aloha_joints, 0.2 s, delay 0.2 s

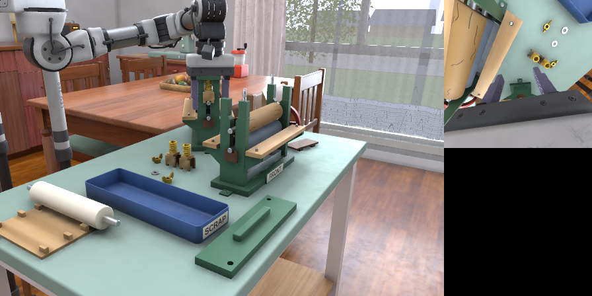R joints -54 97 79 109 -101 -98 7, 702 -10 1025, 0 -1 -100, -89 -45 1, 62. Torso joints 659. Base. Camera 965 -887 1229, -24 91 -33, 97 26 1
[-0.941, 1.696, 1.375, 1.900, -1.760, -1.711, 0.123, 0.57, 0.659, 0.000, 0.000, 0.000]

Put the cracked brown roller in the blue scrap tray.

[-0.791, 1.708, 1.362, 1.587, -1.718, -1.772, 0.748, 0.57, 0.659, 0.000, 0.000, 0.000]
